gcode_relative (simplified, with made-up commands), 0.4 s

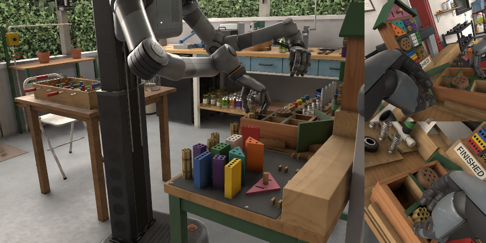R 460 -13 104, 0 1 -100, 99 16 0, 32, tips 17 23 123, 26 71 125, 6 71 124, -13 40 66. L 570 204 210, -7 -53 -85, -52 74 -42, 10, tips 17 -34 123, 25 -60 124, 6 -60 125, -14 -60 121. Base. Camera 702 -1224 441, -38 88 -29, 92 39 -3

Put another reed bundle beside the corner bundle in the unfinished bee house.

T1 G91 G1 X-11.7 Y-35.1 Z30.8 A0.0 B0.0 C10.5 S31.9
T2 G91 G1 X0.4 Y-0.2 Z0.5 A0.0 B0.0 C0.0 S9.5
